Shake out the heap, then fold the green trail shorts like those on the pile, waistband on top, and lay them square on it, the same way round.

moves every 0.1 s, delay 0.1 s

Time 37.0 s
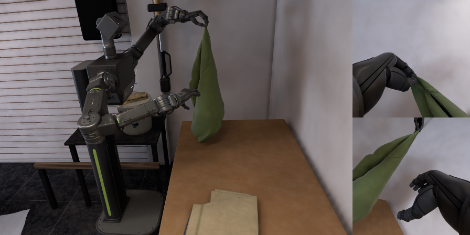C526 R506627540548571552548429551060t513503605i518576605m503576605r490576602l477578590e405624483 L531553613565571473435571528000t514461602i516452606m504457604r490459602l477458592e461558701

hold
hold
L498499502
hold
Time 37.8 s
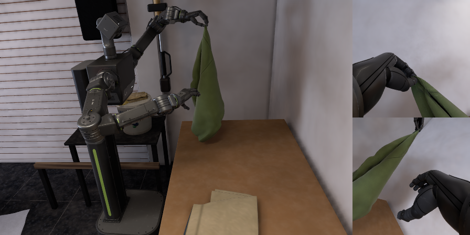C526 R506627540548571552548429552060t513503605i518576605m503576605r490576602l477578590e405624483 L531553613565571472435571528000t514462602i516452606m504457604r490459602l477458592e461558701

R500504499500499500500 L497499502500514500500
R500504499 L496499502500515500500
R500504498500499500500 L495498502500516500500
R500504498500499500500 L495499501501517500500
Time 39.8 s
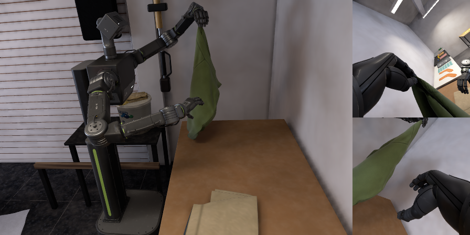C526 R509637536544571555544430556060t513503605i518576605m503576605r490576602l477578590e409633486 L524553610507574433494568573000t514461602i516452606m504457604r490459602l477458592e478581697

R500504498 L496499499501515500500
R500503498500499500500 L497499499501514500500e507496477
R500503499 L497499500501513500500
R499502500500499500500
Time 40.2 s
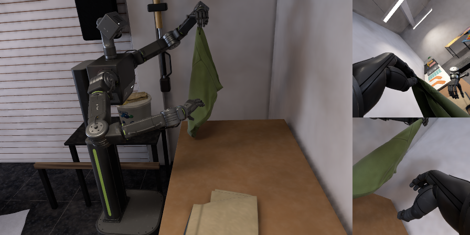C526 R510639535543571556544430556060t513503605i518576605m503576605r490576602l477578590e410634487 L523553610494574433507567574000t514461602i516452605m504457604r490459602l477458592e482581690

L497499501500504500500
hold
hold
R499499501
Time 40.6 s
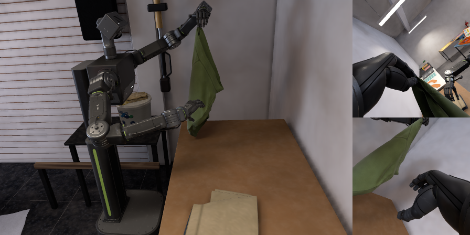C526 R510639535543571556543429556060t513503605i518576605m503576605r490576602l477578590e410635487 L523553609489574434512567573000t514461602i516452605m504457604r490459602l477458592e483581687

hold
hold
hold
L497499501
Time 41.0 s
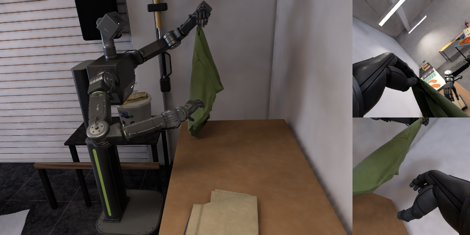C526 R510639535543571556543430556060t513503605i518576605m503576605r490576602l477578590e410635487 L523553609489574434512567573000t514461602i516452605m504457604r490459602l477458592e483581687

hold
hold
hold
hold
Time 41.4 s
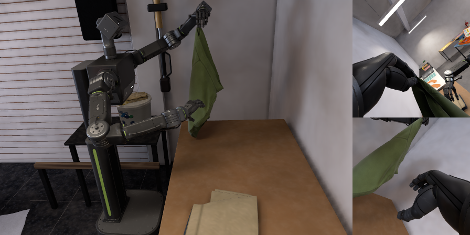C526 R510639535543571556543430556060t513503605i518576605m503576605r490576602l477578590e410635487 L522553609489574434512567573000t514461602i516452605m504457604r490459602l477458592e483581687

hold
hold
hold
hold
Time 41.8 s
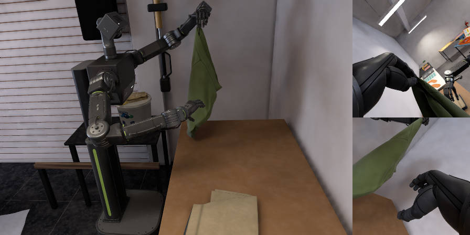C526 R510639535543571556543430556060t513503605i518576605m503576605r490576602l477578590e410635487 L522553609489574434512567573000t514461602i516452605m504457604r490459602l477458592e483581687

hold
hold
hold
hold
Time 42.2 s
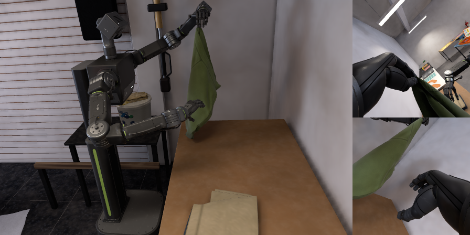C526 R510639535543571556543430556060t513503605i518576605m503576605r490576602l477578590e410635487 L522553609489574434512567573000t514461602i516452605m504457604r490459602l477458592e483581687

hold
hold
hold
hold
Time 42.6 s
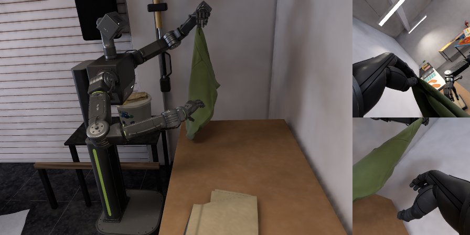C526 R510639535543571556543430556060t513503605i518576605m503576605r490576602l477578590e410635487 L522553609489574434512567573000t514461602i516452605m504457604r490459602l477458592e483581687

hold
hold
hold
hold
hold
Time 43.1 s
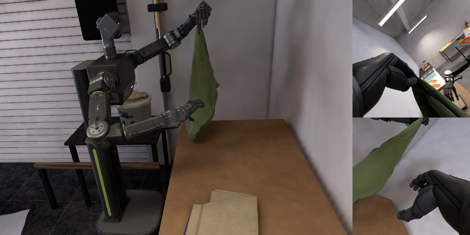C526 R510639535543571556543430556060t513503605i518576605m503576605r490576602l477578590e410635487 L522553609489574434512567573000t514461602i516452605m504457604r490459602l477458592e483581687

hold
hold
hold
hold
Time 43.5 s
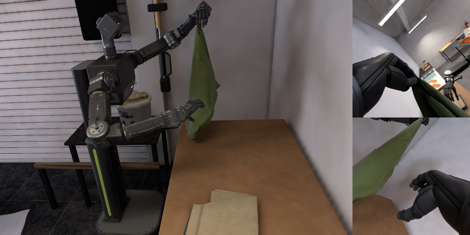C526 R510639535543571556543430556060t513503605i518576605m503576605r490576602l477578590e410635487 L522553609489574434512567573000t514461602i516452605m504457604r490459602l477458592e483581687

hold
hold
hold
hold
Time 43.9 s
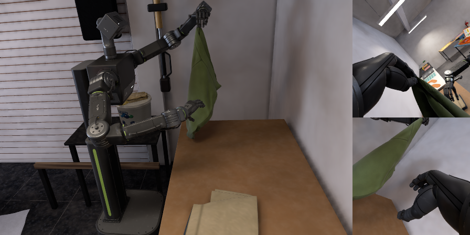C526 R510639535543571556543430556060t513503605i518576605m503576605r490576602l477578590e410635487 L522553609489574434512567573000t514461602i516452605m504457604r490459602l477458592e483581687

hold
hold
hold
hold
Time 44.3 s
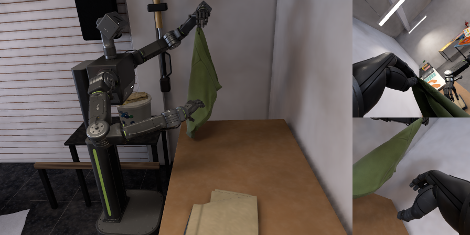C526 R510639535543571556543430556060t513503605i518576605m503576605r490576602l477578590e410635487 L522553609489574434512567573000t514461602i516452605m504457604r490459602l477458592e483581687

hold
hold
hold
hold
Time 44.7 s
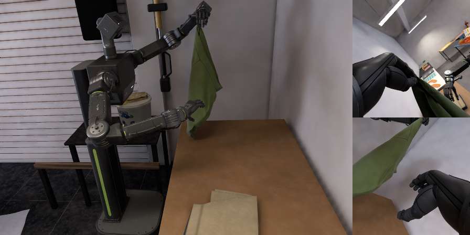C526 R510639535543571556543430556060t513503605i518576605m503576605r490576602l477578590e410635487 L522553609489574434512567573000t514461602i516452605m504457604r490459602l477458592e483581687

hold
hold
hold
hold
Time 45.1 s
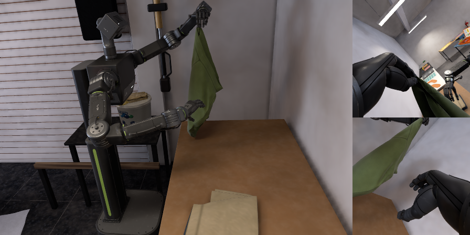C526 R510639535543571556543430556060t513503605i518576605m503576605r490576602l477578590e410635487 L522553609489574434512567573000t514461602i516452605m504457604r490459602l477458592e483581687

hold
hold
hold
hold
